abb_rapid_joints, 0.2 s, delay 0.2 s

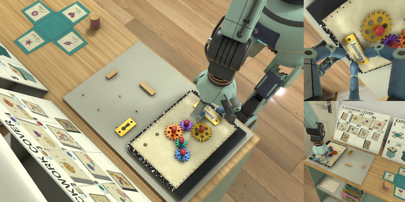R joints -19 26 115 -7 29 78, 394 146 833, 1 0 -100, 61 -80 1, 32, tips 0 -27 130, 25 16 132, -14 8 127. Torso joints 240. Camera 839 442 1713, -33 -39 -86, -80 60 3
MoveAbsJ [-19.3,26.4,115.2,-6.9,29.3,77.8], vmax, fine, tool0;
g_MoveTo 31.6;
Set_thumb [0.0,-26.7,130.0];
Set_index [24.6,15.5,131.9];
Set_middle [-13.7,7.5,127.3];
Set_torso [239.8];

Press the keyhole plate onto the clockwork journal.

MoveAbsJ [-17.1,25.3,110.6,-5.3,34.8,71.0], vmax, fine, tool0;
g_MoveTo 42.0;
Set_thumb [0.0,-29.2,131.4];
Set_index [25.6,15.3,131.9];
Set_middle [-25.3,14.3,132.4];
